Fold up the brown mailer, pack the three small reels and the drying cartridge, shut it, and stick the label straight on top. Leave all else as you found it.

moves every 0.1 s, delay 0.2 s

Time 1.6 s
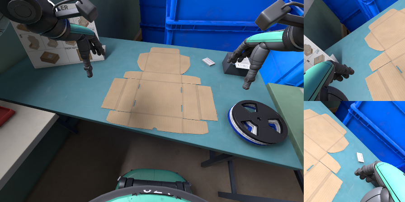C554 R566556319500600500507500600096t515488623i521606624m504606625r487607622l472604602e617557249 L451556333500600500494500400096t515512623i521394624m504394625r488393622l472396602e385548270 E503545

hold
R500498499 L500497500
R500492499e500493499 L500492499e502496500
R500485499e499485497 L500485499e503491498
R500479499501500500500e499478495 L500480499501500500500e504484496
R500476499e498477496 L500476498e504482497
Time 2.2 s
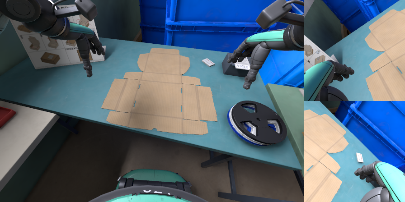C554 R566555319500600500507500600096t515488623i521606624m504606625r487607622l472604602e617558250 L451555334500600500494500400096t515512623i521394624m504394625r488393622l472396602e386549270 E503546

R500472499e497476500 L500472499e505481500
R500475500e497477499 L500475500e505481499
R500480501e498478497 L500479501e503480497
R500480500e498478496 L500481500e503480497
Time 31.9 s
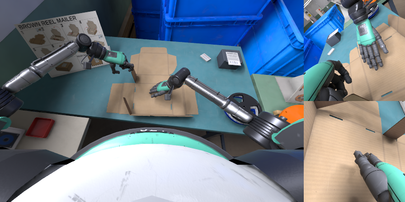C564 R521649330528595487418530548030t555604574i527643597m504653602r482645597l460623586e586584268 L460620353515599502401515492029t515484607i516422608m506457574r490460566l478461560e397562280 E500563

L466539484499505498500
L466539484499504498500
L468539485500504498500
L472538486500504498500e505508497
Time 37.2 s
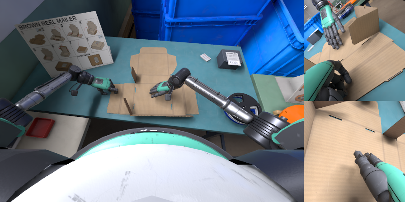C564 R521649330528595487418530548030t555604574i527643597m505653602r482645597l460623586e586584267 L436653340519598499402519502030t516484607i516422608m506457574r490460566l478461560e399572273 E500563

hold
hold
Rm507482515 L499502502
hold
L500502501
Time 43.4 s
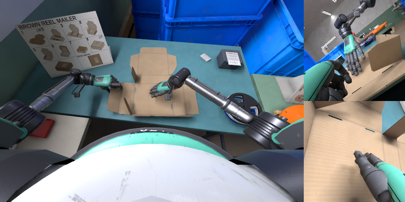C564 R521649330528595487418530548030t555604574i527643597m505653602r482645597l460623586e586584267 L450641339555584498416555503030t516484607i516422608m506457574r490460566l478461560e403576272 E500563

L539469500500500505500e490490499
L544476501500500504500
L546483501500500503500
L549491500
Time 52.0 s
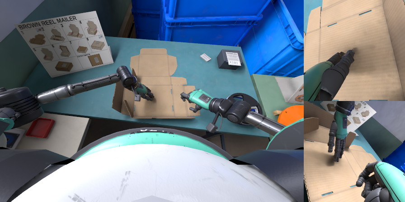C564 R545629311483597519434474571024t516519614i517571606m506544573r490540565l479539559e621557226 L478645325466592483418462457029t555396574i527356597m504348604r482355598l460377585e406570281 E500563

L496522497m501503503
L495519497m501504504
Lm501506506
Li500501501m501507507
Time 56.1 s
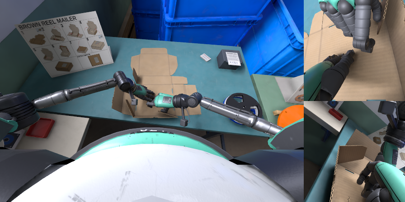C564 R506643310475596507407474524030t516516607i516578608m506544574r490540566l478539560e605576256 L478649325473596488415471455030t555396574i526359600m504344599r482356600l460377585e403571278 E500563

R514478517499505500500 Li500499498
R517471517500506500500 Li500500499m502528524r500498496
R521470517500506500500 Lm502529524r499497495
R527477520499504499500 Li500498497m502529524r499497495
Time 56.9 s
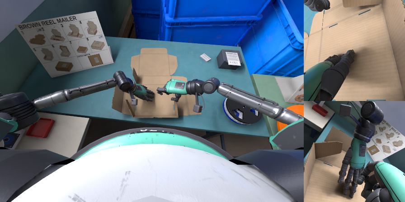C564 R519628321476597509409475534030t516516607i516578608m506544574r490540566l478539560e613566257 L478649325473596488415471455029t555396574i526360601m504345599r482357600l460377585e403571278 E500563

R537505537499496496500 Li500496494r500496495
R538506536499496496500 Lm502530524
R533511538499500497500 Li501497496r500496494
R525520539500506499500 Li501498497r500496494
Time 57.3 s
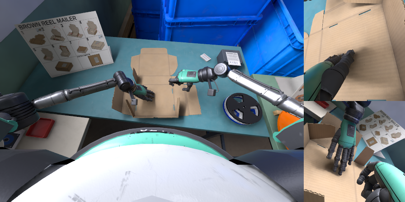C564 R537629337481598505406480529030t516516607i516578608m506544574r490540566l478539560e611566262 L478649325473596489415471455030t555396574i526358599m504345599r483359602l460377585e403571278 E500563

R519527540500510500500 Lr500497496
R517530540500512500500e477511520 Lr500500499
R516531540501512500500e474509522 Li500497496
R515531538501511499500
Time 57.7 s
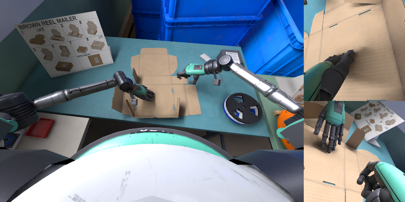C564 R549636353482598505408481535030t516516607i516578608m506544574r490540566l478539560e604570269 L478649325473596489415471455030t555396574i527358599m504345600r483357600l460377585e403571278 E500563

R510531528501508499500 Lr499497497
R503530514 Lm501529524r499497496
R498523504 Li500498497r499497496
Li500498498r500497496
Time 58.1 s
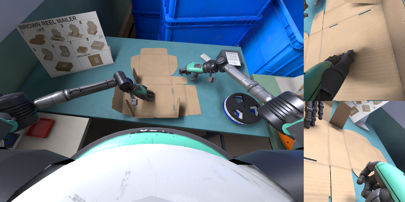C564 R555649367482598508414480547030t516516607i516578608m506544574r490540566l478539560e591573279 L478649325473596489415471455030t555396574i526358599m505345600r483359602l460377585e403571278 E500563

Li500498497
R500505501 Lm502530524r500497497
Li501498497r500497496
Li501498498m502531525
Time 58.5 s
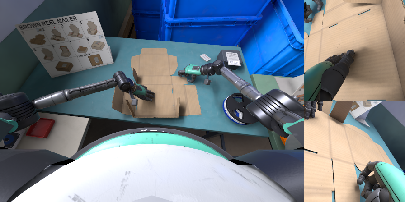C564 R555654368483598509415480548030t516517607i516578608m506544574r490540566l478539560e587575281 L478649325473596489415471455031t555396574i526357598m504344599r482358601l460377585e403571278 E500563

R498504500 Li501497496r500498497
R495503500 Li500498497r500500499
R494503500 Li500499498
Li500501501r500501501
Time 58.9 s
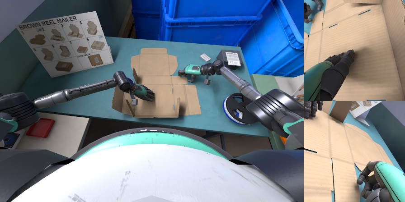C564 R555654368483598509415481548030t516516607i516578608m506544574r490540566l478539560e587575281 L479649325473596489415471455031t555396574i527356597m504345600r482355597l460377585e403571278 E500563

hold
Rt501500500 Lm503531524
hold
R496503501
R494503501
R493503500
Lm503530523
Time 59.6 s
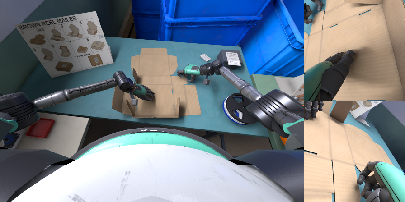C564 R554654368483598509414481548031t515515607i516578608m506544574r490540566l478539560e587575281 L478649325473596489415471455030t555396574i527357597m504345600r482355597l460377585e403571278 E500563

Rt502501500
Rt503502500 Lm503529523
hold
R494502501t504502499
R494501501t504503499
R493499501 Lm502528523
R493497500t504503499
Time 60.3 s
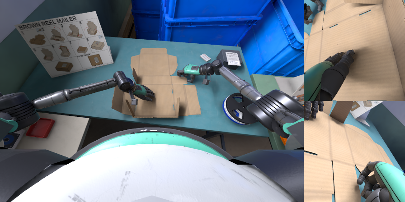C564 R554654368484598509414481548031t514515607i516578608m506544574r490540566l478539560e587575281 L478649326473596489415471455030t555396574i527357597m504346601r482355597l460377585e403571278 E500563

R493495500
R493494500t505504498
R493492500
R492489500500501502500
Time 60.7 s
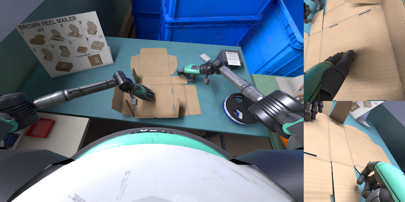C564 R553652368484598510414481548031t514515608i516578608m506544574r490540566l478539560e588575280 L478649325473596489415471455030t555396574i527357597m505345600r482355597l460377585e403571278 E500563

R490485500501501503500t505503498
R488481500501500504500
R484476500502500507500
R480473500504500510500t505502499
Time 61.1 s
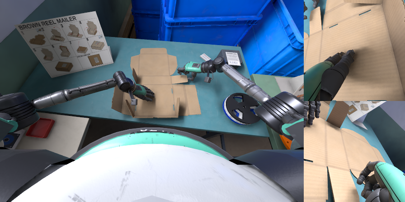C564 R553647368482598511415479548030t515516607i516578608m506544574r490540566l478539560e592574278 L478649325473596489416471455030t555396574i527357597m504345600r482355597l460377585e403571278 E500563

R473472499506502512500
R465474500506505512500t504500499e506506486
R458483500505506510500e501507490
R452494500503507506500t502497500
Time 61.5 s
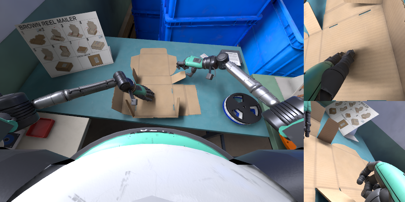C564 R546634368470594517419466547027t518519606i516578608m506544574r490540566l478539560e596574274 L478649325473596489416471455030t555396574i527357597m504345600r482355597l460377585e403571278 E500563

R449506500501507502500t500496501
R450518500499507500500t499494502
R454521502499506499500t497497501
R461527502498505497500t497498500
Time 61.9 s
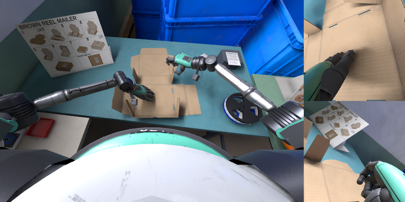C564 R528630369465590525426457552028t520518606i516578608m506544574r490540566l478539560e594576272 L478649325473596489415471455030t555396574i527357597m504345600r482355597l460377585e403571278 E500563

R469530501497503496500 Lm502529524
R479530501496501495500t498499500
R487523502497501496500
R495512502 Lm502530524
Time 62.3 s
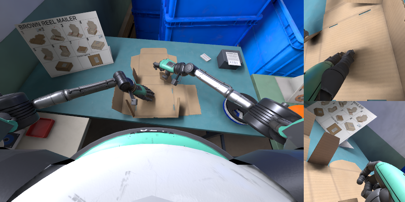C564 R511641369470592524429462559031t517516607i516578608m506544574r490540566l478539560e584580277 L478649325473596489415471455030t555396574i527357597m505345600r482355597l460377585e403571278 E500563

R499503501
hold
Rt500500499
hold
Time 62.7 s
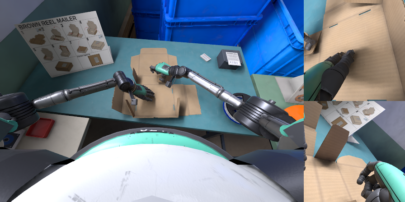C564 R508647369473594522428466560031t516515607i516578608m506544574r490540566l478539560e580581279 L478649325473596489415471455030t555396574i527357597m505345600r482355597l460377585e403571278 E500563

R502496501500496500500t500501499
R506487498500488501500
R509479497500483502500
R510477496500482502500 Lm501530524
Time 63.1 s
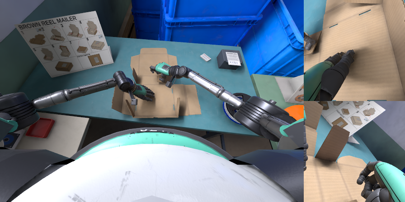C564 R508646369473594521427466559030t516516607i516578608m506544574r490540566l478539560e580580279 L478649325473596489415471455030t555396574i527357597m505345600r482355597l460377585e403571278 E500563

R511475496500482501500t500499500e509489508
R512473496500482500500e510486510
R517471496498484496500
R525470495497488492500
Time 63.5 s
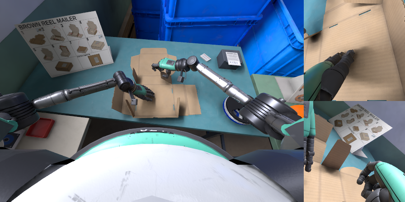C564 R512637366467593515416464541030t516517607i516578608m506544574r490540566l478539560e584577280 L478649325473596489415471455030t555396574i527357597m504345600r482355597l460377585e403571278 E500563

R534474490497491490500
R541483482497492491500 Lm502530524
R545490477497492493500
R546493476498493493500
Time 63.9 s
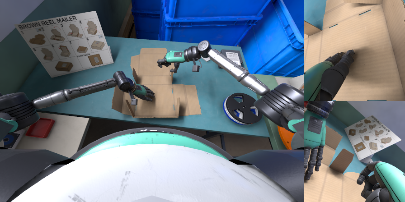C564 R523623362474596507406473522030t516516607i516578608m506544574r490540566l478539560e592570282 L479649325473596489415471455030t555396574i527357597m504345600r482355597l460377585e403571278 E500563

R544497478498494494500
R541507479498494496500e521489483
R538519480498494498500e515494484
R536530482499495500500e509501485
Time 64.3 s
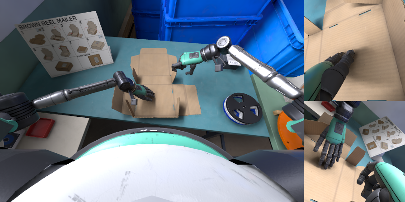C564 R542620352483599503402483513030t516516607i516578608m506544574r490540566l478539560e604564275 L478649325473596489415471455030t555396574i527357597m504345600r482355597l460377585e403571278 E500563

R534537483499496502500e504506487
R533539483499496502500
R531539484499496502500
R529539485499496502500
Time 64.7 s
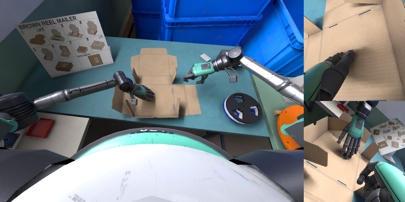C564 R557631343483599501402483505030t516516607i516578608m506544574r490540566l478539560e609564268 L478649325473596489415471455030t555396574i527357597m504345600r482355597l460377585e403571278 E500563

R520537489500497501500
R507532496
R499523500
R498511502
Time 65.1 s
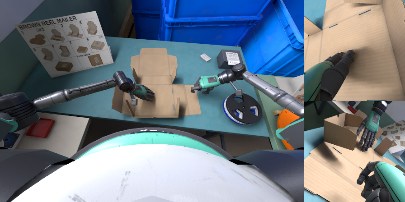C564 R569647336480598500402480500030t516516607i516578608m506544574r490540566l478539560e607569266 L478649325473596489415471455030t555396574i527357597m504345600r482355597l460377585e403571278 E500563

hold
hold
hold
hold
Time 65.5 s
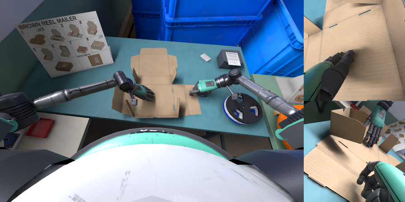C564 R569653335480598500402480500030t516516607i516578608m506544574r490540566l478539560e604571267 L478649325473596489415471455030t555396574i527357597m504345600r482355597l460377585e403571278 E500563

R500501502
R500502502
hold
R498502501
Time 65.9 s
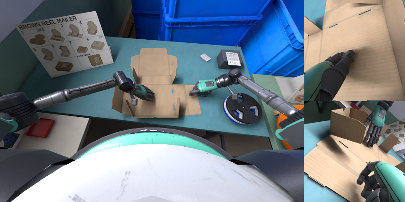C564 R569653335480598500402480500030t516516607i516578608m506544574r490540566l478539560e604571268 L478649325473596489415471455030t555396574i527357597m504345600r482355597l460377585e403571278 E500563

R496502501
R493502501
R493503501
R493502501
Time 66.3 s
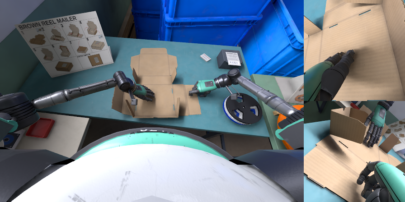C564 R568653335480598500402480500030t516516607i516578608m506544574r490540566l478539560e603571268 L478649325473596489415471455030t555396574i527357597m504345600r482355597l460377585e403571278 E500563

R493502501
R494502501t501500500
hold
hold
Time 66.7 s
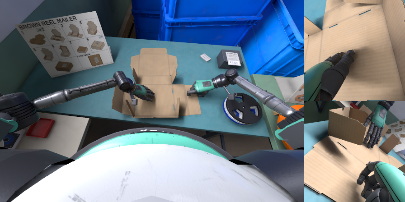C564 R565654336481598500402481500030t516516607i516578608m506544574r490540566l478539560e603572268 L478649325473596489415471455030t555396574i527357597m504345600r482355597l460377585e403571278 E500563

hold
R497502501t501501500
R495502501
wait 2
R495501500t500502499
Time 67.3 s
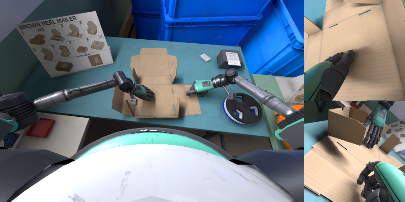C564 R564653336481598500402481500031t516515607i516578608m506544574r490540566l478539560e603572267 L478649325473596489415471455030t555396574i527357597m504345600r482355597l460377585e403571278 E500563

R494499500t500503499
R494497501
R493495501
R493493501
